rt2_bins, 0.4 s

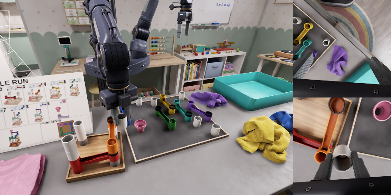R 490 -541 967, 0 1 -100, 33 94 0, 35. L 431 99 1178, 0 0 -100, 0 100 0, 110. Base. Camera 794 -842 1298, -48 72 -50, 83 56 1

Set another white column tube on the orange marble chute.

0 131 86 127 128 128 128 187 128 128 128 128 128 128 0 128 128 128
